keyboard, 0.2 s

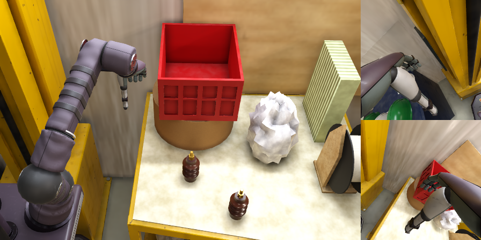R -157 813 886, -1 100 2, 7 -2 100, 111, tips 15 -21 139, 21 105 141, 4 106 141, -13 106 136, -28 108 120. L -877 680 946, 0 100 0, -1 0 -100, 114, tips 15 24 137, 21 -109 141, 4 -109 141, -13 -110 136, -28 -111 118. Camera 2116, 1 73 68, 100 -1 0

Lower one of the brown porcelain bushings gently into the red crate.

R> d32 f35 w1 e1
